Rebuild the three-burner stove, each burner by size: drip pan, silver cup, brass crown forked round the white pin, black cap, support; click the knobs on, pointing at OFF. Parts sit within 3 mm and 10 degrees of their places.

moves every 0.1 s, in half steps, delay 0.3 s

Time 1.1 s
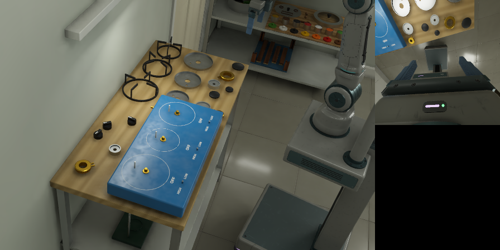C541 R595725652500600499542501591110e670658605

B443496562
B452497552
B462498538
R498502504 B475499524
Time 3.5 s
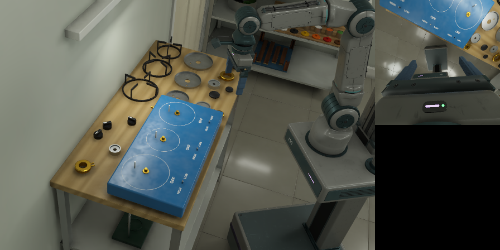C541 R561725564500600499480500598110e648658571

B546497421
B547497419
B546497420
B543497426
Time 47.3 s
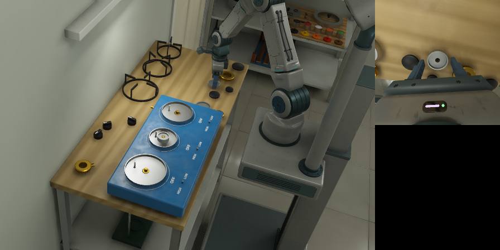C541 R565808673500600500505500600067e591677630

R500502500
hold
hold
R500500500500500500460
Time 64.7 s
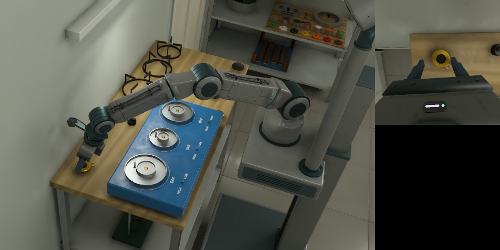C541 R441801529469595505519500598069e538719554

R500526504
R500520500500498500500
R500516500
R500510500
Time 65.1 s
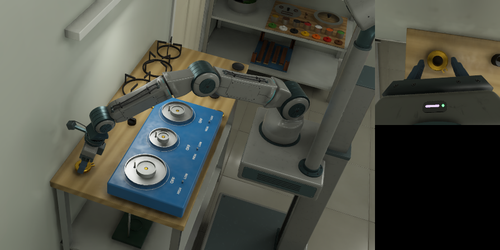C541 R441806531470595502508500600069e537721557

hold
hold
hold
R500500500500500500460
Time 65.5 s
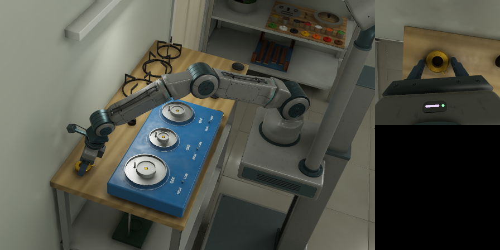C541 R441809530470595502508500600069e536722557

R500500500500500500460
R500500500500500500460
R500500500500500500490
R500500500500500500490
R500500500500500500490
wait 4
R502490502
R504476502500498500500
R515446511500488502500
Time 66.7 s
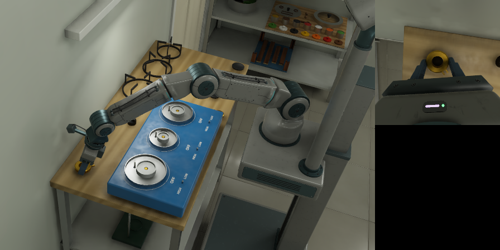C541 R441809530470595502508500600057e536722557

R530420525500474500500
R556400548498452500500
R578400564498434498500
R597414578500418498500e565390635
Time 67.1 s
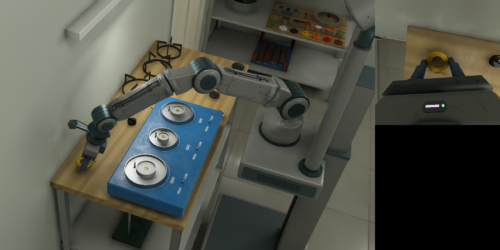C541 R444799533469595500499500600057e540712561

R609434583500408498500
R614464587500404500500
R616484590500404498500
R616496590500404498500
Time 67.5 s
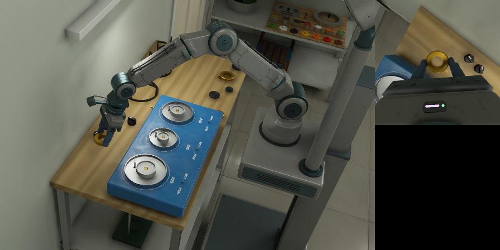C541 R462782548474595484447500585057e552689586

R616500592498404498500
R618500594498404498500
R618500594500404498500
R618500594500404498500
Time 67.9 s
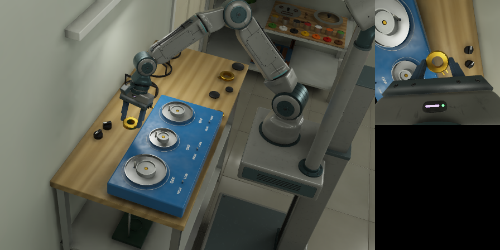C541 R486780566490595471405500532057e565684612

R614500593500406498500
R602500586500416498500
R585500573500430496500e546506549
R559504550500450498500e531508535
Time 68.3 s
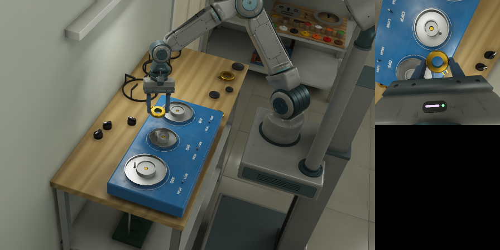C541 R509780586510595472406500466057e577684628

R535510532500470498500
R515514513
R506514505500496498500
R500510502
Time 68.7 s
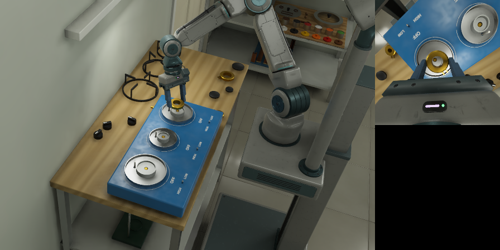C541 R522781596520595477424500435057e584684635

hold
hold
hold
R500500500498500502500
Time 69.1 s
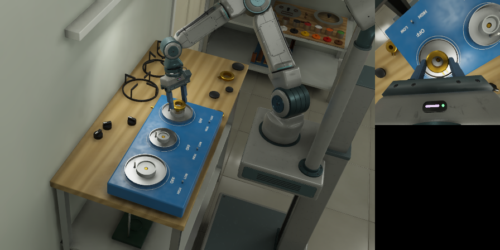C541 R523783598522595478426501432057e583686636

R500502498
R500506498498500502500
R500510500
R500510502
R500510500
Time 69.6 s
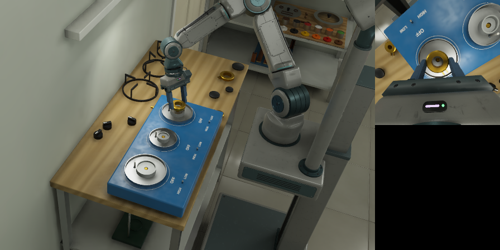C541 R523784597521595477426500432057e583686637

R500510500
R500510500
R500508500
hold
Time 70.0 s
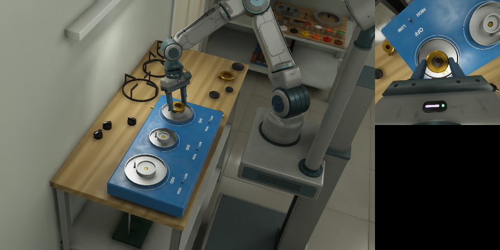C541 R523786597520595477426499432057e583687638

hold
hold
R500500500500500502524
hold
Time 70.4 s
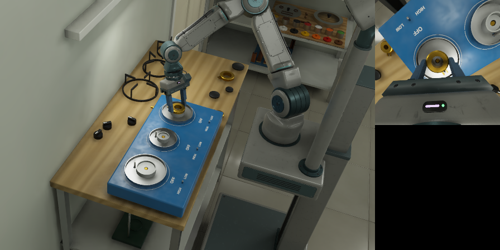C541 R523788597521595477426500432057e582688638

R502500500500500500500
hold
R500494500
R500482500
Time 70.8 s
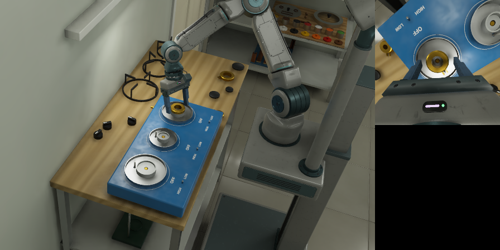C541 R523788597520595477426499432081e582688638

R502472502500502500500
R505470507500504500500
R514478523502512502500
R528490545504524502500
R545498571506536503500
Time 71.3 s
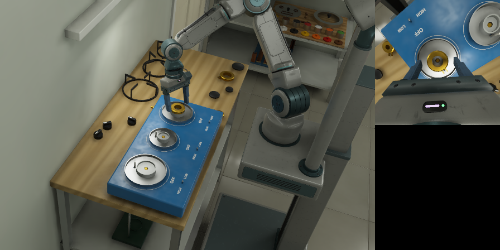C541 R523784598520595477426499433081e585685637

R559500594508548505500
R570500611510556505500
R573500618512560503500
R575500620512562503500
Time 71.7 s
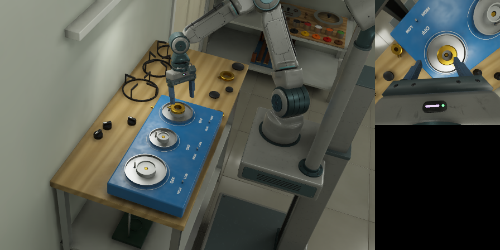C541 R528782606515596476416499445081e594681637

R575500620512562501500
R577500620512560499500
R577502620512560497500
R577502622512560497500
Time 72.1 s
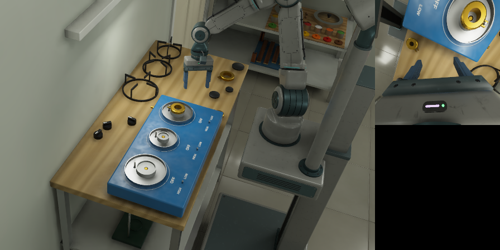C541 R545782633501598481400499490081e615671631

R579502622510560497500
R579512620511560495500
R579526618511560493500e515518528
R572544609511556493500e510528543
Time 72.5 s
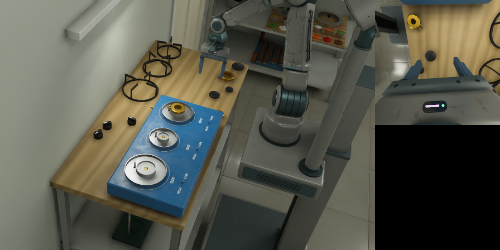C541 R560782658496599490406499533081e623670629

R565560599509550493500
R549566573505538494500
R530562545504524496500
R512548521502510496500
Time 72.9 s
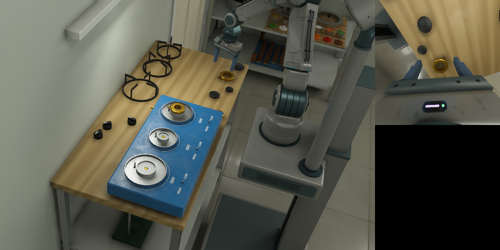C541 R576789682497600498427499569081e625675637

R503528508502504498500
R498512502
hold
hold
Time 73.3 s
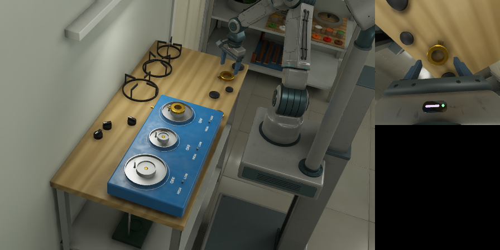C541 R582800691500600500439500579081e624680644

hold
hold
R500504500
R500508500
